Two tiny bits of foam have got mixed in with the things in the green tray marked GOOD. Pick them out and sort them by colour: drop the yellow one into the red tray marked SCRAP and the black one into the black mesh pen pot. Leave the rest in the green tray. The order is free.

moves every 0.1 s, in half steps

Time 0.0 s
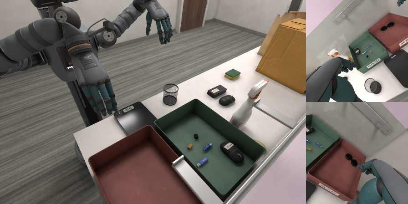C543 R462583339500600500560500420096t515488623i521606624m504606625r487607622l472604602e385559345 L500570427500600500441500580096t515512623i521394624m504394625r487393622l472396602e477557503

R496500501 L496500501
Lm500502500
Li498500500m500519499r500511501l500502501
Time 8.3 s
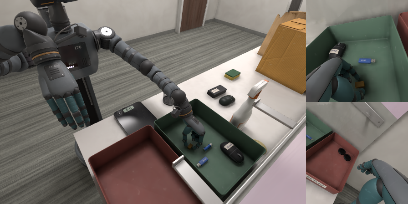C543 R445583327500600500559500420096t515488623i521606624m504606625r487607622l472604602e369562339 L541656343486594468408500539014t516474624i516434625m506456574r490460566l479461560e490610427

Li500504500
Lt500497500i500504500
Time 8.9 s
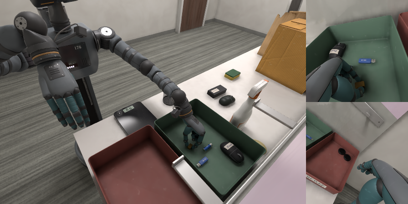C543 R445583327500600500559500420096t515488623i521606624m504606625r487607622l472604602e369562339 L541656343486594468408500539006t515469624i516441625m506456574r490460566l479461560e490610427

Lt500497500i500505500
Lt500497500i500505500
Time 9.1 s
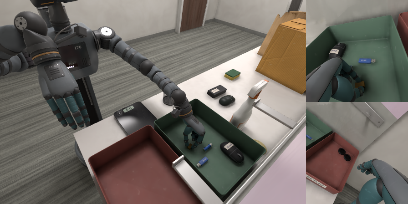C543 R445583327500600500559500420096t515488623i521606624m504606625r487607622l472604602e369562339 L541656343486594468408500539003t515468624i516443626m506456574r490460566l479461560e490610427

Lt500496501i501506500
Lt500496500i501506499
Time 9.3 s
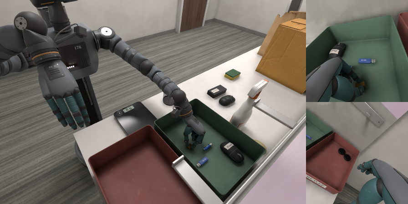C543 R445583327500600500559500420096t515488623i521606624m504606625r487607622l472604602e369562339 L541656343486594468408500539000t515466625i516446626m506456574r490460566l479461560e490610427

Lt500495500i501507498
Lt500493499i501506498
hold
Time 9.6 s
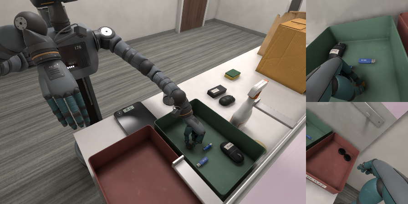C543 R445583327500600500559500420096t515488623i521606624m504606625r487607622l472604602e369562339 L541656344486594468408500539000t515465625i517449625m506456574r490460566l479461560e490610427

Lt500492499i500501500
Lt501494498i501504499m500500499r500500499
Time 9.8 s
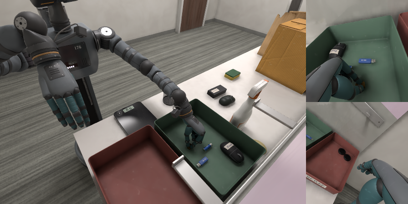C543 R445583327500600500559500420096t515488623i521606624m504606625r487607622l472604602e369562339 L541656343486594468408500539000t515464625i517448625m506456574r490460566l479461560e490610427

L497498503t501491498i501507498m500500497r500500497l500500497
L497488503t501492497i502509497l501500497
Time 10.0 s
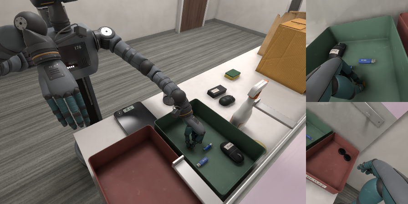C543 R445583327500600500559500420096t515488623i521606624m504606625r487607622l472604602e369562339 L541656344486594468408500539000t515463625i517448626m506456573r490460565l478461559e490610427

L497476503i501508497m500500497r500500497
L497464503m500500497r500500497l501499498
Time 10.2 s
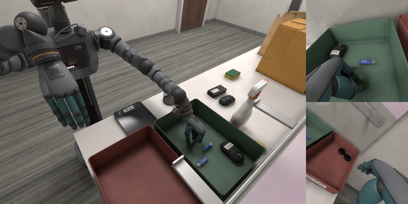C543 R445583327500600500559500420096t515488623i521606624m504606625r487607622l472604602e369562339 L541654343486594468408500539000t515463625i517448626m506456572r490460564l479461557e491609428

L495456504m500500497l500500498
L495460504m500500497r500499497l500500498
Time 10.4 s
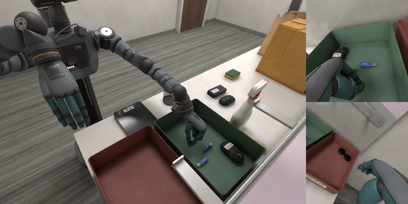C543 R445583327500600500559500420096t515488623i521606624m504606625r487607622l472604602e369562339 L541649344486594468408500539000t515462625i517448626m506456569r490460562l479460556e492608428

L496468501t501492498m500500497l500499498
L497482500
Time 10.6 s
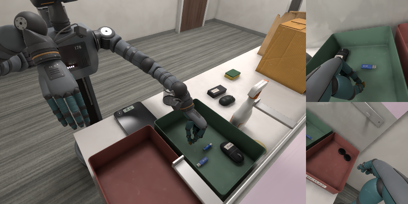C543 R445583327500600500559500420096t515488623i521606624m504606625r487607622l472604602e369562339 L541645344486594468408500539000t515462625i517448626m506456567r490459560l479460554e492607428

L497494503r500499499
hold
hold
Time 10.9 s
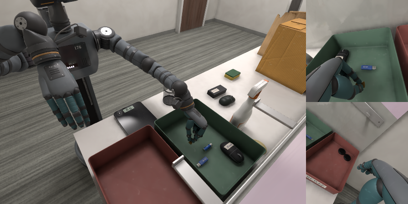C543 R445583327500600500559500420096t515488623i521606624m504606625r487607622l472604602e369562339 L541645344486594468408500539000t515463625i517448626m506456566r490458559l479459554e492607428

hold
hold
L492476499
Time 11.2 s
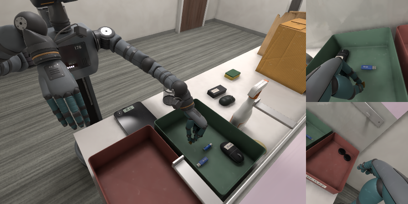C543 R445583327500600500559500420096t515488623i521606624m504606625r487607622l472604602e369562339 L541644344486594469408500539000t515462625i517448626m506456566r490458559l479459554e492607428

L482452494500504497500
L466430483502512493500
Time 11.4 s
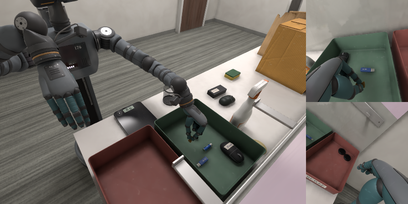C543 R445583327500600500559500420096t515488623i521606624m504606625r487607622l472604602e369562339 L538638342487594469409501542000t515462625i517448626m506456566r490458559l479459554e493605428

L453422476504520489500
L440430466504528486500
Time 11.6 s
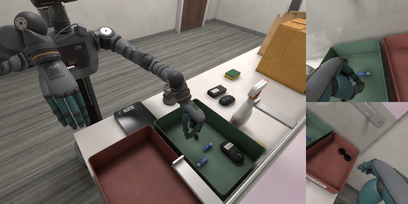C543 R445583327500600500559500420096t515488623i521606624m504606625r487607622l472604602e369562339 L533629339489595471413505549000t515462625i517448626m506456566r490458559l479459554e493603427

L429446459504532486500
L423466459505532483500
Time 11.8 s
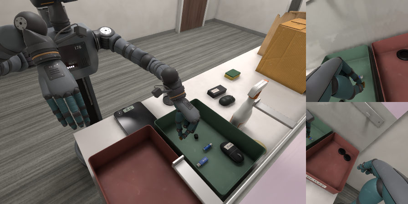C543 R445583327500600500559500420096t515488623i521606624m504606625r487607622l472604602e369562339 L527625335490596474419507558000t515462625i517448626m506456566r490458559l479459554e492601424

L423482459505532483500e486490473
L426498459504532486500e483494473
